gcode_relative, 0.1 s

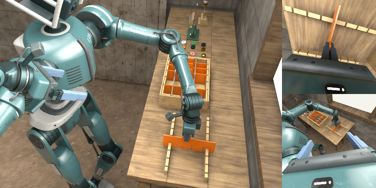R 273 -244 541, 36 73 -58, 90 -43 1, 110. L 533 98 79, 0 -1 -100, -26 97 -1, 3. Base. Camera 694 -680 1031, -32 67 -67, 90 44 0

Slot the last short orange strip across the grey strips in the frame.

T2 G91 G1 X0.0 Y0.1 Z6.0 A0.0 B0.0 C0.0 S0.0
